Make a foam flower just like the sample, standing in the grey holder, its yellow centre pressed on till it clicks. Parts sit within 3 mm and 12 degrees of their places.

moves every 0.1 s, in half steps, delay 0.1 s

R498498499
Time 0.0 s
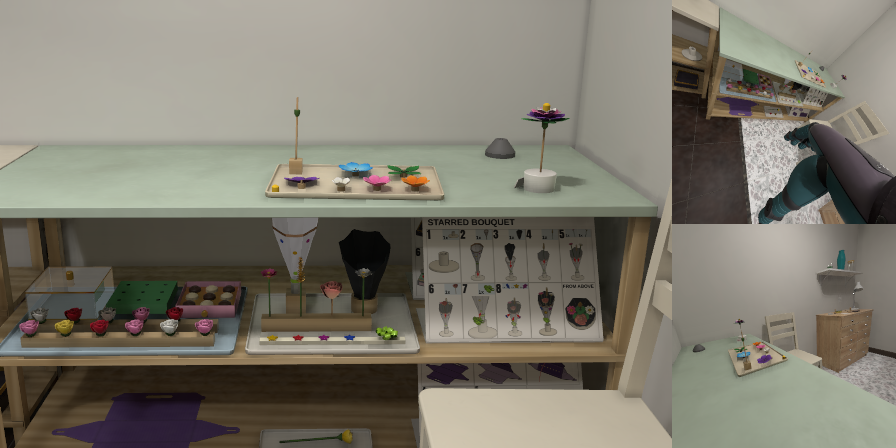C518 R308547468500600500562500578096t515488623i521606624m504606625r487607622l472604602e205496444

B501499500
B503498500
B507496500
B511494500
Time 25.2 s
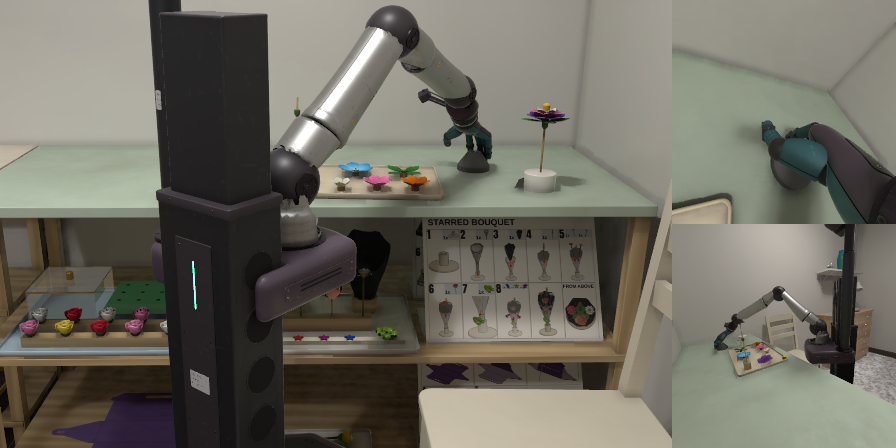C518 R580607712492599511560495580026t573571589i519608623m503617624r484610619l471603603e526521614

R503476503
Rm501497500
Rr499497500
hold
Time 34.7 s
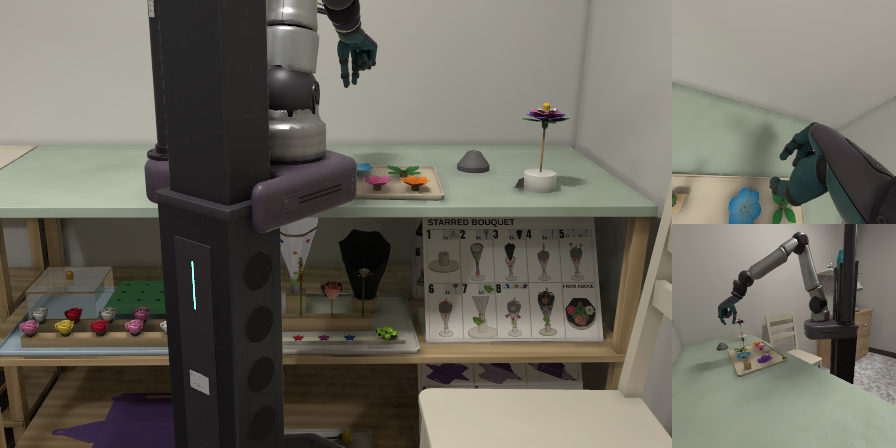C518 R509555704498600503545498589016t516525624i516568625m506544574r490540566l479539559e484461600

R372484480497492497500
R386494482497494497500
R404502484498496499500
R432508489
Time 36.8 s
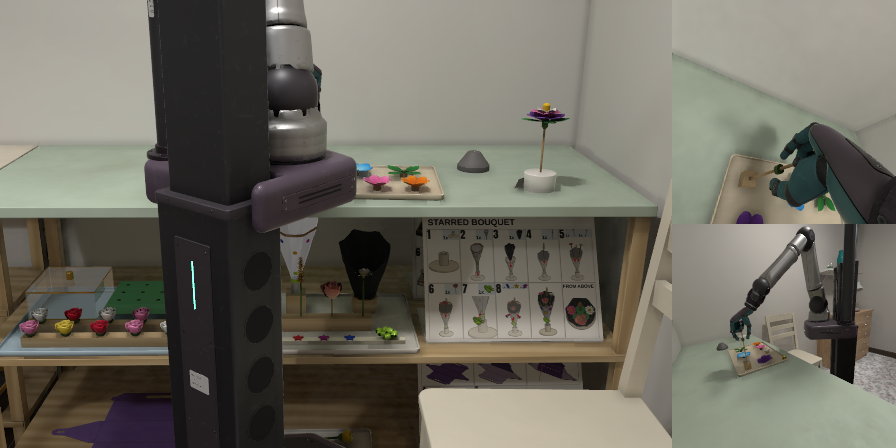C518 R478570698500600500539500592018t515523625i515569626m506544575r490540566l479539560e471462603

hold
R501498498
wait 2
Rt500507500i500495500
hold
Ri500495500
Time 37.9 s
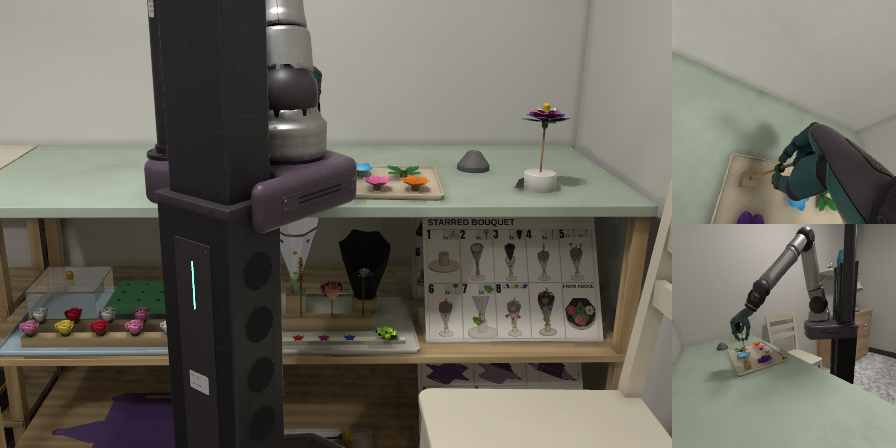C518 R478571698500600500539500592006t515532625i515562626m506544575r490540566l479539560e471462603

Rt500502499i500498499
Rt500507498i501493498m500500499r500500499
Rt501512496i502489496m500500497r500500497l500500498
Rt501515495i502486495l501500497
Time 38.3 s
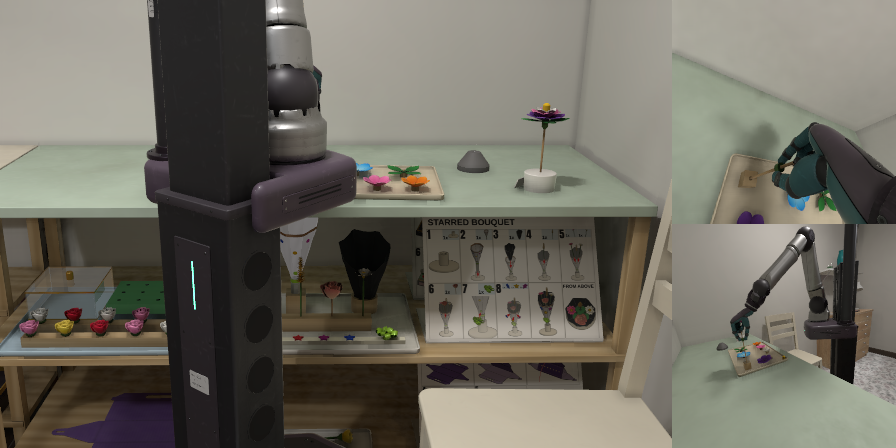C518 R478571698500600500539500592003t515534625i516559626m506544575r490540566l479539560e471462603

Rm500500497r500500497
Rt502515495i503485495m500500497r500500497l501501497
Rm500500497r500500497
Rm500500497r500500497l500500498
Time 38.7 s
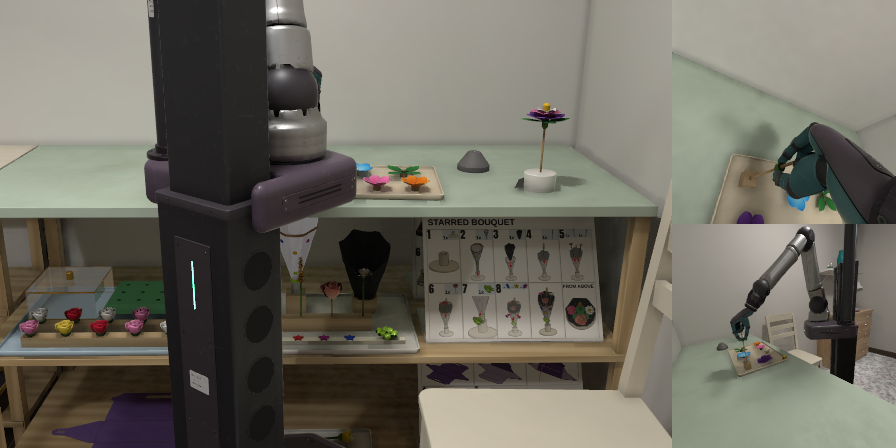C518 R478571698500600500539500592001t515535624i516558626m506544571r490540563l479539556e471462603

Rm500500497r500500497l500500498
hold
Rm500500497r500501497l500501498
R501496498
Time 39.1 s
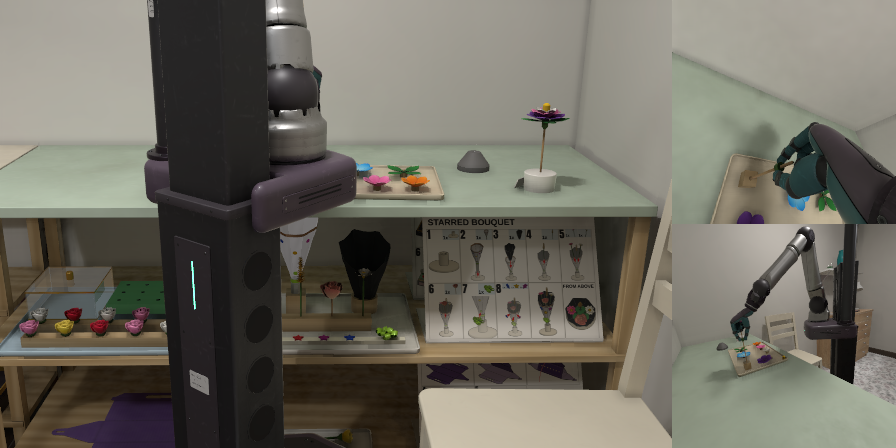C518 R478571698500600500539500592001t515535624i518558626m506544567r490540559l479540553e471462603

R501484498t503515495i501486494m500500497l500501498
R501470498
R499456497m500501498r500501499l500501499
R501448496
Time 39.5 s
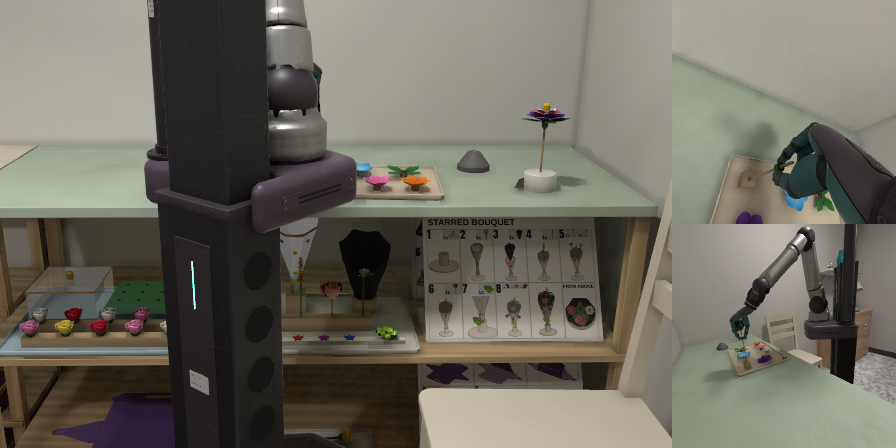C518 R478568698500600500539500592001t516535624i517558625m506544564r490541557l478541551e472462602

R513440498500502500500
R529434501i501486495r499501499l500501500
R561436507498504499500
R592444513499506497500
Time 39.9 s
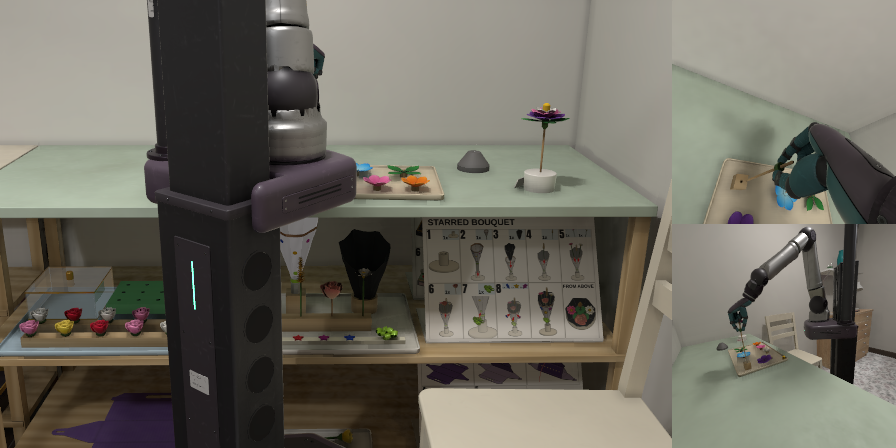C518 R480559698500600500540500592002t516535624i516558625m506545563r490542556l478542551e474460597

R619458515499508497500
R629470517501508498500
R633480518500510500500
R635484518501510498500
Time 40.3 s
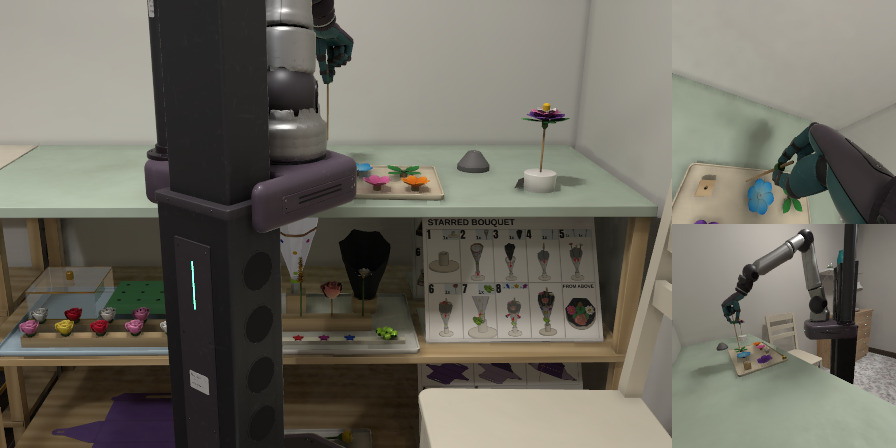C518 R499552701501600499543500590002t516535624i516558625m506545563r490543556l478542551e479460596

R635490518501510498500
R636494516501510498500
R637498517501512498500
R637498517501512498500
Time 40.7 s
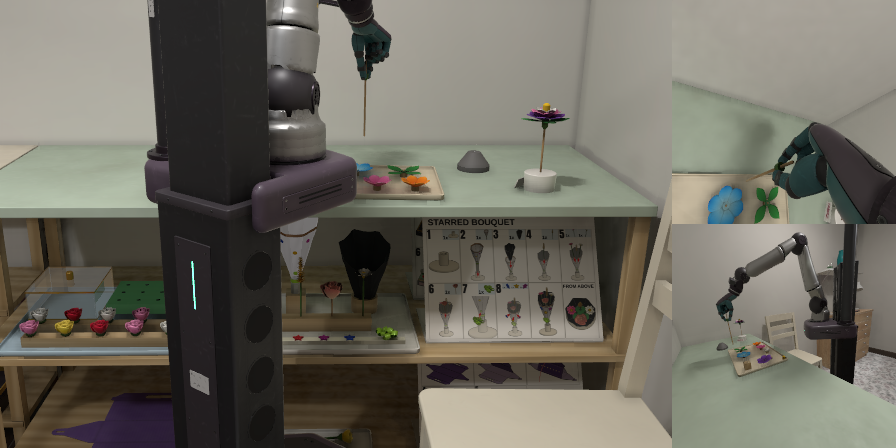C518 R521551704501600499549500587002t516535624i516558625m506545563r490543556l478542551e486462601

R636500516501512498500
R636502516501510498500
R636504516501510498500
R635508518501510496500
